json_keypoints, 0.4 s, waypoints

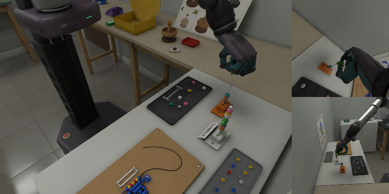R 767 146 158, -1 0 -100, 100 -7 -1, 3, tips 18 33 106, 18 58 108, 6 45 63, -10 42 56, -22 42 51. Camera 842 -355 477, -48 55 -68, 78 63 -4
{"arm": {"points": [768.4, 146.3, 278.0, 755.9, 146.8, 158.1, 778.8, 145.1, 157.9], "thumb": [17.6, 33.5, 106.1], "index": [18.3, 58.4, 107.8], "middle": [6.4, 44.6, 62.9], "ring": [-10.3, 42.3, 56.2], "little": [-22.0, 41.7, 50.9]}}

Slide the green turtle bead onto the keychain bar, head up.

{"arm": {"points": [776.2, 145.2, 278.1, 765.6, 145.6, 158.2, 785.6, 144.5, 158.1], "thumb": [17.7, 38.0, 103.6], "index": [19.2, 53.4, 105.5], "middle": [6.4, 44.6, 62.8], "ring": [-10.6, 42.6, 55.9], "little": [-21.8, 41.7, 50.6]}}
